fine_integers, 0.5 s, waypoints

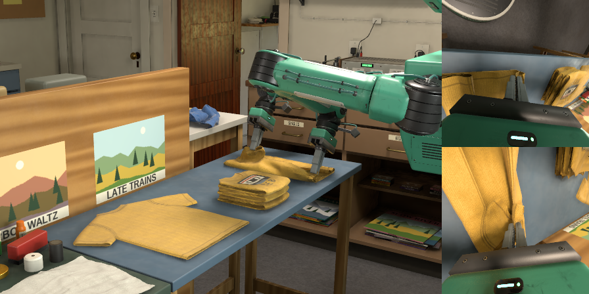R 669 18 68, -1 48 -88, 0 88 48, 4. L 433 48 37, 1 49 -87, 1 87 49, 3. Base. Camera -326 1707 579, 54 -80 -25, -83 -56 1
66940,1816,6785,94,-30354,-7746,441,43267,4750,3658,136,30291,7848,277,0,0,0

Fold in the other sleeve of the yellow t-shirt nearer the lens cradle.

66914,-823,4480,139,-29725,-9781,642,43286,3725,3091,110,29659,9878,567,-2,3,-3
